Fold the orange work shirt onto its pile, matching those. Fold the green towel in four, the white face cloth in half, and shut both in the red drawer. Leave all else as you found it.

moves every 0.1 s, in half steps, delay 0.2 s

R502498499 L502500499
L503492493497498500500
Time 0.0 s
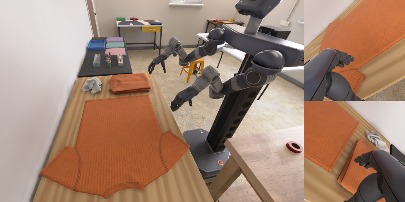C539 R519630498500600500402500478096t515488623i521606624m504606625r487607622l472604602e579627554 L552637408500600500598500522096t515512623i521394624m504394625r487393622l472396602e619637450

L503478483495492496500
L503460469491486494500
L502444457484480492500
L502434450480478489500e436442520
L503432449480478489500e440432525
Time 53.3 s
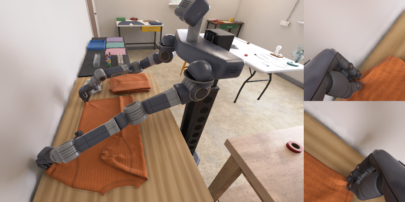C539 R386671457486599497403486478000t515535625i522549625m504548626r488547622l472549609e477630516 L389672338475597506594526478000t515463625i525451625m503452626r488453621l472451609e489617369

hold
L503498500
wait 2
R503494500498500501500 L506488501501500502500
R503488500498500504500 L506476501501498502500
R506484501499500506500 L510466503500498503500
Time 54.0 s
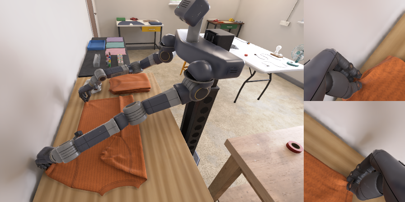C539 R386671457486599497404486478000t515536625i522549625m504548626r488547622l472549609e478630516 L389671338475597506594526478000t515463625i525451625m503452626r488453621l472451609e489617370

R508480501499500506500 L512460504501498504500
R510478503499500506500 L518456505501496504500e493500535
R511478502497500507500 L523454506501496504500e493500539
R516478501497500507500 L529454506501496504500
R518478505499500508500 L535454507501496504500
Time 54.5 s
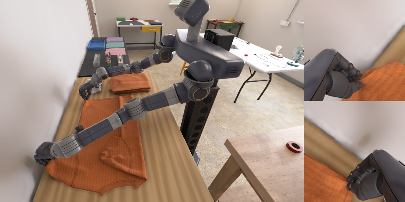C539 R387667457481598496404481478000t515536625i522549625m504548626r488547622l472549609e479631518 L392661339471596506594529481000t515463625i525451625m503452626r488453621l472451609e488618377

R521478505499500508500e512504514 L540456508502496503500
R525480504499500506500 L544458511502498503500
R528482505499500506500 L550462512501498504500
R528484505499500508500 L555466512501496504500
R529486506499500508500 L558470513501496504500e510512539
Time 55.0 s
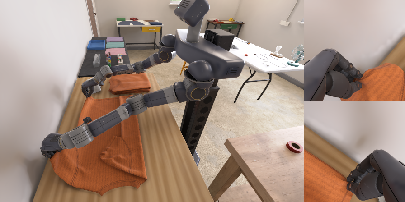C539 R392661458475597494406474478000t515536625i522549625m504548626r488547622l472549609e483633522 L402649341467594505593533484000t515463625i525451625m503452626r488453621l472451609e489620389

R531488505497500507500 L561474513501496504500
R532488507497500507500 L564478514502496503500t503476491
R535490507500500507500 L566482514502498503500
R535494507500500507500e531516510 L568490513501498504500m502507496
R535496507497500507500e533516509 L568494513501496504500
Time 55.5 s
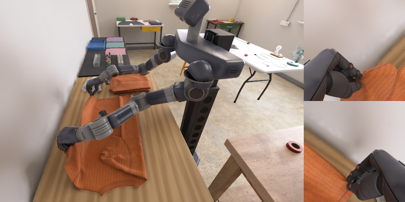C539 R399658460468594493408467479000t515536625i522549625m504548626r488547622l472549609e491638525 L418642345463593504592538488000t515463625i525451625m503452626r488453621l472451609e493625400

R535498507497500507500e536520506 L569498515502496503500e523518530
R536502506497500507500e538524502 L569504515502496503500m501508496e525520529
R535504507499500508500e542524500 L566508514501496504500e530526525
R533504506500500507500 L566514514501498504500e533528523
R532506507499500506500 L565518513501498504500e535526522
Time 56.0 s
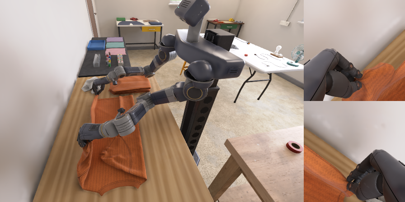C539 R409658462461591491411459480000t515536625i522549625m504548626r488547622l472549609e504645527 L438642349458591503590542492000t515463625i525450626m504451626r488453621l472451609e502633410

R532510507497500507500 L562522512501496504500e536526524
R531512505499500508500 L558526513501496504500e539526524
R528514505500500507500 L555532512501496504500e543524523
R526516506499500506500 L551536510
R525516504497500507500 L547538508501496504500
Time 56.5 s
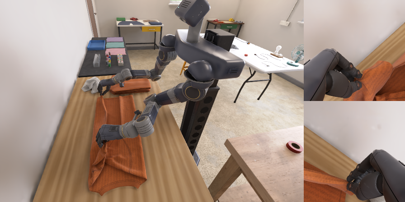C539 R417661464454588490414453480000t515536625i522549625m504548626r488547622l472549609e518652526 L454648353453588502588547496000t515463625i525450626m504451626r488453621l472451609e513640417

R522518504497500507500 L540540508
R517518503499500506500 L533540509501498502500
R514518502499500506500 L526538506500496503500
R511516502499500506500t506542477 L522536504500496503500e515494521
R510512500499500506500 L517530503501498502500
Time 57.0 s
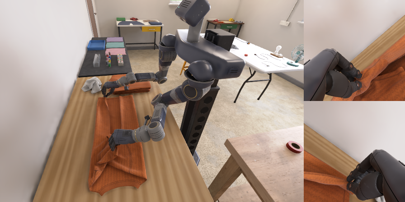C539 R421665465450586489416448481000t515536624i522549625m504548626r488547622l472549609e528655523 L463658355451587501587549498000t515463625i525450626m504451626r488453621l472451609e522644422

R507510500 L511524502501498502500
R504508499500500503500 L508518501
R504506499e505496507 L506514501501500502500
R503502500 L503508500
hold
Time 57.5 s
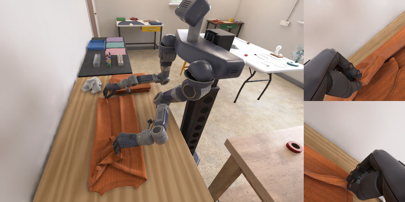C539 R423668465446583488419445482000t515536625i522550625m504548626r488547622l472549609e534656522 L466665356449586500586551500000t515463625i525450626m504451627r488453621l472451609e525643427

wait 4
L502500499
hold
hold
L502498499
hold
L502500499498500501500
hold
hold
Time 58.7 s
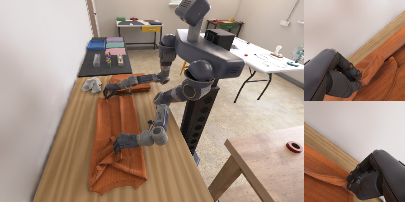C539 R423668465446584488419445482000t515536625i522550625m504548626r488547622l472549609e533655522 L466666356449586500586551500000t515463625i525450626m504451627r488453621l472451609e525643426

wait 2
R502504499500500497500 L502504499
R499508498501500494500 L500512500500498497500
R499508498503500493500 L499516498
R499508498503500493500 L499514498500498497500
R502506499501500494500 L502508499
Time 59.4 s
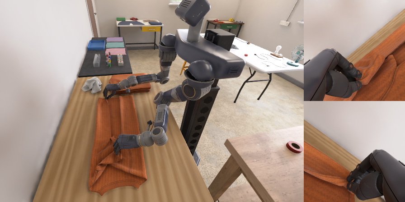C539 R422670465449585488417447481000t515536625i522550625m504548626r488547622l472549609e532655522 L466668356449586499586551501000t515463625i525450626m504451627r488453621l472451609e525642427

R502500499
hold
hold
Rt506541478i496476487m501487493
Rt504531485i497485492m501494495r499505500l499504500 Lt502484494i495508496m500503497r499496501l499496500
Rt501510496i499503500m500508499r499513500l499510501 Lt501498498i497496499m499492499r500492500l499488501
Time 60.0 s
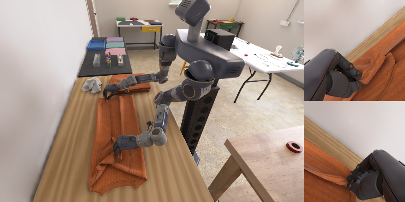C539 R422671465451587489415450481000t515536625i522550625m504548626r488547622l472549609e530655523 L466669356450587499587550501000t515463625i525450626m504451627r488453621l472451609e525642427

Rt500494500i498509499m499514500r500516500l500516500 Lt501508500i497487500m500486499r499480502l500483500
Rt500485503i498513501m499513501r501510500 Lt501511500i499482501m500486499r500485501
Rt500486502i500512500m500511500r500508500l501506499 Lt501511501i498487500m500490500r500491500
Ri500508501m500505500l500505500 Lt500505500i499496499m500496500r501498499l501497500
Rt500498500m500503500l500503500 Lt500501500
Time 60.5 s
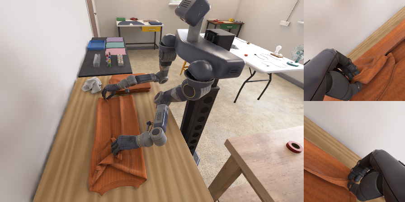C539 R422671465451587489415450481009t515534624i521557625m504560625r488561622l472563610e530655523 L466669356450587499587550501015t515468624i522438626m504438625r487436623l472435610e525642427

Rr500501500 Li500502500m500501500
Ri500501500
hold
R501500502503500493500 L502498499500500493500
R503500500504500485500 L502498499501500484500
R506498501503500480500 L504498499501500480500
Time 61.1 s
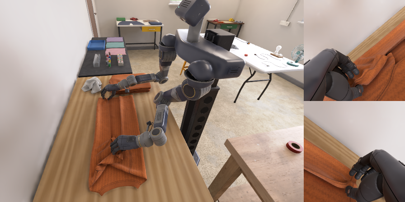C539 R422671465451587489415450481022t515528624i521565626m504565625r487566622l472568609e530655523 L466669356450587499587550501023t515472624i521435625m504435625r488434622l473432610e525642427

R508498501504500478500 L508498501499500478500
R513500501506500477500 L513498505500500476500
R517502503507500475500 L518500505502500474500
R520502503507500475500 L524502503502500474500
R522502504506500477500 L527502503501500477500
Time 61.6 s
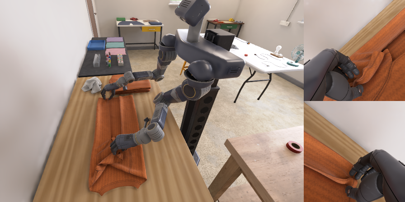C539 R425672465471595493407470479022t515528624i521565626m504565625r487566622l472568609e518650528 L468669356470595499595530501022t515472624i521435625m504435625r488434622l473432610e525643425

R525500504505500479500 L527500503501500480500
R525498504505500482500 L527498503499500481500e493500497
R522492504504500485500 L526494502500500483500e491500494
R520484503502500486500 L523486501501500484500e490500490
R514468502502500486500 L516472501501500487500
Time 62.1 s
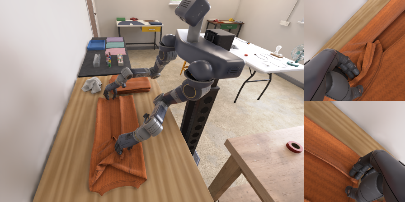C539 R431672467490599498403490478022t515528624i521565626m504565625r487566622l472568609e512647530 L476670357490599499599510501022t515472624i521435625m504435625r488434622l473432610e524644424

R507454500504500488500 L508458501501500487500
R502442499e448466510 L504448499
R502438499500500497500 L502444499
R503442500 L499450498
R503452498 L499462498
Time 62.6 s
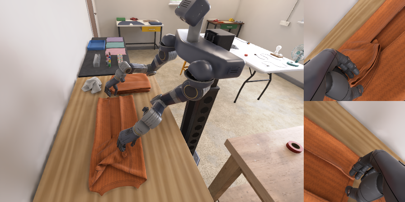C539 R433661468500600500402500478022t515528624i521565626m504565625r487566622l472568609e501640532 L479660358500600500600500502022t515472624i521435625m504435625r488434622l473432610e517642420

R502472499 L499480498
hold
hold
hold
hold
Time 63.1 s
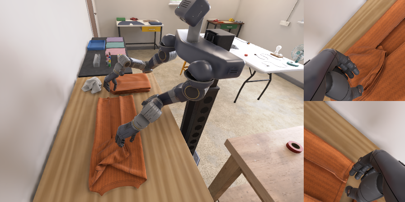C539 R434653468500600500402500478022t515528624i521565626m504565625r487566622l472568609e497637533 L478653357500600500600500502022t515472624i521435625m504435625r488434622l473432610e513641418

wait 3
R510498500500496500500t500492500i500508500m500508500r500508500l500508500 L490496514500504500500t500508500i500491500m500491500r500491500l500491500
R520498503500490500500t500491500i500509500m500509500r500509500l500509500 L476490529500506500500t500509500e502488520
R530498508500484500500 L458484549500510500500t500507500
R539500510500480500500 L444480564500514500500
R541500510500478500500e538502520 L439480570500514500500
R541498510500476500500 L440482571500514500500
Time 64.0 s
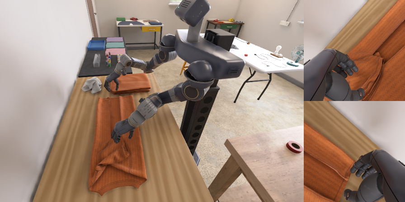C539 R438653469500600500405500469039t515520624i521574626m504574625r487574622l472576609e503638535 L471651365500600500600500496039t515480624i521426625m504426625r488426622l473424610e515638423

R539498510500476500500 L441486573501516502500e508482529
R540500508500476500500 L441488573501516502500e504482527
R537498508500476500500 L441490573500516500500e505484521
R535498507500476500500 L442492575501516502500e504484519
R535500507500474500500 L446494577501516502500e503484518
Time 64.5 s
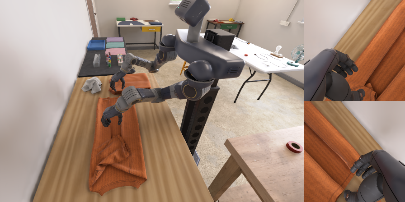C539 R448653471500600500413500451040t515519624i521574626m504574625r487575622l472576609e512639539 L456647384501600500598499483040t515481624i521426625m504426625r488425622l473424610e517634429

R532500507500474500500 L448496578500518503500e500484514
R528498505502474499500 L449496580500518503500e499482513
R525498504502474499500 L452498581501518502500e496482512
R523500506500478500500 L453500579501514502500e495482511
R521502505500484500500 L454504581500512500500e497484510
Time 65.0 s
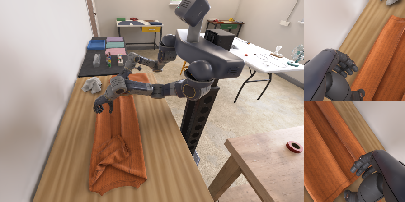C539 R457653474500600500429500430040t515519624i521574626m504574625r487575622l472576609e521638543 L439646408500600500594500465040t515481624i521426625m504426625r488425622l473424610e517629435

R520506503500488500500 L457510582501512502500e496486508
R518510505500488500500 L458516583501512502500e495486506
R517514503499488498500 L460520582501512502500
R517516503500488500500 L460526579501512502500
R516520501500488500500 L460532579501512502500
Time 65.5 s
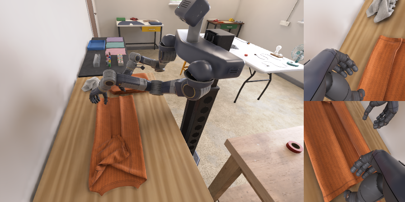C539 R462655475500600500440500420040t515519624i521574626m504574625r487575622l472576609e527639543 L426649431501600500589499454040t515481624i521426625m504426625r488425622l473424610e515624437

R513522501500488500500 L463534580501512502500
R511524502500490500500 L466538577501512502500
R511524502500490500500 L470542575501510502500e478480493
R508520501500490500500 L476536563501508502500
R504516499502492499500 L483530549501508502500
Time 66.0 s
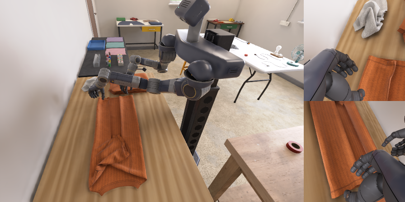C539 R465661476500600500449500414040t515519624i521574626m504574625r487575622l472576609e533640542 L416658453501600499583499444040t515481624i521426625m504426625r488425622l473424610e510620435

R502510499502494499500 L490520531501506502500
R502506499 L495514521
hold
L501500502501500502500
hold
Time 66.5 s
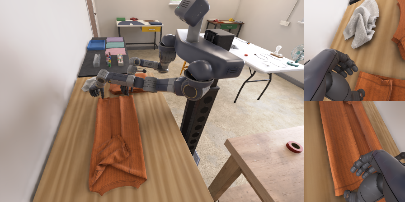C539 R465665476500600500454500411040t515519624i521574626m504574625r487575622l472576609e533641542 L412665464501600500580499440040t515481624i521426625m504426625r488425622l473424610e507618433

R502500499
hold
hold
L503496498
L502496496
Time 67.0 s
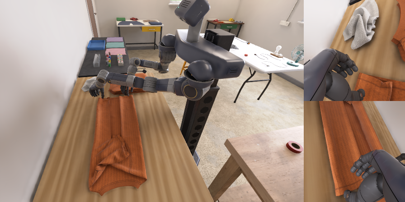C539 R465665476500600500454500411040t515519624i521574626m504574625r487575622l472576609e533641542 L412665464500600500580500440040t515481624i521426625m504426625r488425622l473424610e507618433

hold
hold
hold
R504510495 L504508499
R505520494 L506520498
R504524495 L508526497
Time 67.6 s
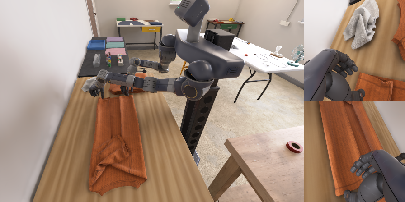C539 R465665476500600500454500411040t515519624i521574626m504574625r487575622l472576609e533641542 L411665464500600500580500440040t515481624i521426625m504426625r488425622l473424610e507618433

R503522493 L505524497
R503518493 L503518498
R502514496 L503514498
R503514498 L503512498
R503514498 L503512498
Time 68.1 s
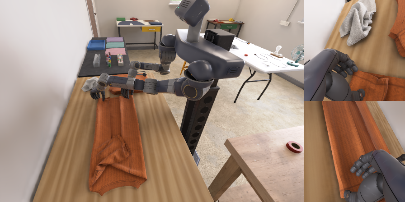C539 R465672475500600500454500411040t515519624i521574626m504574625r487575622l472576609e536643539 L412672464500600500580500440040t515481624i521426625m504426625r488425622l473424610e507621432

R502512499 L503512498
R502510499 L503512498
hold
R503506500
Rm500501501 Li501500500
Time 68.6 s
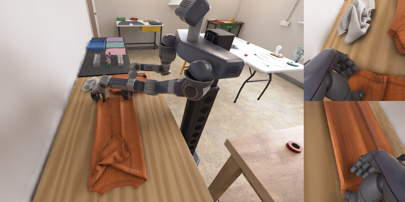C539 R466674475500600500454500411039t514519624i521574626m504574625r487575622l472576609e537643539 L412674464500600500580500440039t515480624i521426625m504426625r488425622l473424610e507622431

Rt501499500
hold
Rt501505500i500494500m500496500r500495500l500496500 Lt500496500i500505500m500505500r500506500l500503500
Rm500495500
Ri500494500m500495500r500495500l500495500 Lt500496500m500505500r500506500l500503500
Rt500504500i500493500m500495500r500495500l500495500 Lt500496500i500505500m500505500r500506500l500504500
Rt500504500i500493500m500495500r500495500l500495500 Lt500496500m500505500r500506500l500504500
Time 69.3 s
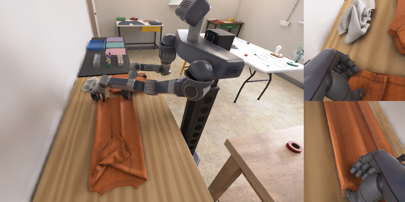C539 R466674475500600500454500411032t515522624i521570626m504570625r487570622l472572609e537643539 L412674463500600500580500440033t515478624i521430625m504431625r488431622l472426610e507622431

Rt500505500i500493499m500495500r500495500l501494500 Lt500496500i500505500m500505500r500506500l500504500
Rt501505500i500492499m500495500r500494500l501494500 Lt500495500i500505500m500505500r500506500l500505500
Rt501505500i500492499m500495500r500494500l500494500 Lt500495500i500505500m500505500r500506500l500505500
Rt501506500m500495500r500494500l500495500 Lt500494500i500505500m500505500r500506500l500506500
Rt501506500i500494500m500495500r500494500l500494500 Lt500493500i500505500m500505500r500506500l500506500
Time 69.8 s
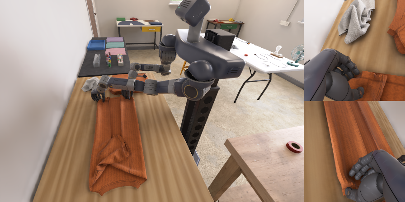C539 R466674475500600500454500411023t514526625i521563626m504564625r487562622l473564609e537643539 L412674463500600500580500440024t515476625i521436625m504437625r488440622l472433610e507622431

Rt500506500i500494500m500494500r500494500l500494500 Lt500493500i500505500m500506500r500506500l500506500
Rt500507500i500493500m500494500r500494500l500494500 Lt500492500i500505500m500506500r500506499l500506499
Rt500507500i500491499m500494500r500494500l500494500 Lt500497499i500506500m500506500r500506499l500506499
Rt501508499i499496498m500494499r500494500l500494500 Li500506500m500506500r500505500l500506500
Rt501508499i499497498m500494499r500495499l500495500 Li500506500m500506500l501505500
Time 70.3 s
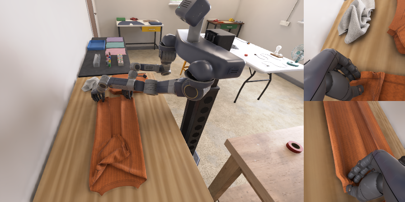C539 R466674475500600500454500411008t514533625i522557627m504556626r487552622l472554610e537643539 L413674463500600500580500440011t515472626i521444626m504446626r488450621l472443609e507622431

Rt501508500m500494500 Li500506499m500506499l501505500
Rt501502500m500495500 L502506499t500495499i500503499m500502499l500505500
Rt501509498i500495499m500497499 Lt501484497i499506498m500503498l500503500
Rt502519493i500489497m501494497 Lt502475493i499510496m501505497
Rt504528488i499485494m501492495 Lt503471489i498513494m501507496
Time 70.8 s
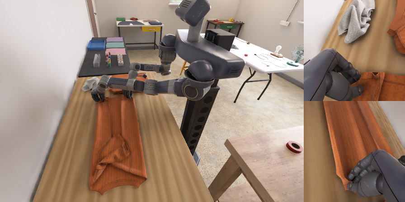C539 R466674475500600500454500411000t514537625i521554625m503550626r487547621l472549610e537643539 L412674464500600500580500440004t515470625i521451625m504452625r488453622l472451609e507622431

Rt504529487i499485494 Lt503472489i498514494m501508496
hold
hold
Lt502471489
hold
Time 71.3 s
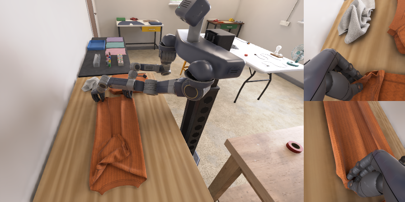C539 R466674475500600500454500411000t515541624i524552625m503550625r487547621l472549610e537643539 L412674463500600500580500440000t516467625i525453625m504452626r488453622l472451609e507622431

hold
R502506499500498500500
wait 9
R503496500 L503496500
R503486500503500500500 L502484499
R502470499 L502466499503500500500
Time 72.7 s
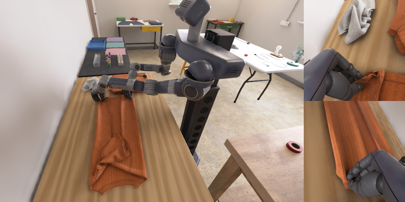C539 R466674475500600500455500411000t515541624i524552625m503550625r487547621l472549610e537643539 L412674463500600500580500440000t516467625i525453625m504452626r488453622l472451609e507622431

R503454498503500500500 L503452498504500502500
R503448498503500500500 L503448498504500502500
R503448498504500502500 L502448499504500502500e498478511
R502448499506500501500 L500448500506500501500
R503450500 L503448500
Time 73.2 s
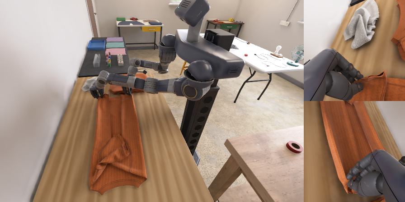C539 R466664475499600502454502411000t514542624i525552626m503550626r487547621l472549610e533641541 L412664463499600502580502440000t516467625i525453625m504451626r488453622l472451609e508620433

R501450502503500500500 L503448500503500500500
R501450502504500502500 L501448502504500502500
R503450500504500502500 L501448502506500501500
R503452500503500500500 L501450502
R501458502503500500500 L500458500
